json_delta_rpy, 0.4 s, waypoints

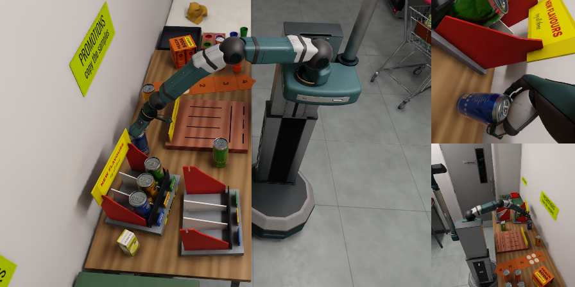R 233 -734 1035, -38 -29 -88, 77 -63 -13, 42, tips 13 7 124, 15 84 126, 6 43 64. Base. Camera 1112 -313 2110, -62 -5 -78, -7 100 -1

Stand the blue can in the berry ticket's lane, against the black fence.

{"arm": {"position": {"x": -2.3, "y": -0.6, "z": -6.7}, "rotation": {"roll": 10.5, "pitch": -7.6, "yaw": -17.4}, "grip": 0.28, "thumb": {"thumb_x": 2.9, "thumb_y": 18.2, "thumb_z": -1.0}, "index": {"index_x": 1.8, "index_y": -17.5, "index_z": -1.2}, "middle": {"middle_x": 0.1, "middle_y": 1.0, "middle_z": -0.8}}}
